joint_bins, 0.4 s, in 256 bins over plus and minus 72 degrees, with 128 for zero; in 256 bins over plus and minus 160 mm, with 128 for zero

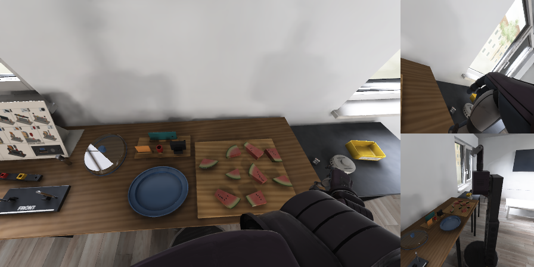R joints -37 5 63 117 32 -36 14, 169 -542 152, 37 -28 -88, 44 -79 44, 42, tips 13 2 105, 13 77 106, 5 37 62, -8 34 56, -18 33 50. Torso joints 846. Base. Head -18 53. Camera 119 -26 699, 57 -19 -80, -31 -95 0

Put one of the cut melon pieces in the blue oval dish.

108 152 114 117 189 124 100 133 128 128 128 128 128 128 128 128 128 128 128 128 128 128 128 128 128 128 128 128 128
